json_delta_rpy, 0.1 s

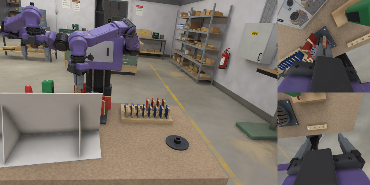R 370 -318 289, 0 0 -100, 0 -100 0, 94. L 530 -85 197, -1 1 -100, -74 -67 0, 11. Base. Camera 1401 19 515, -91 21 -36, 18 98 10

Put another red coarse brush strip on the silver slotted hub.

{"left": {"position": {"x": -0.1, "y": 0.1, "z": -4.9}, "grip": 0.00}}
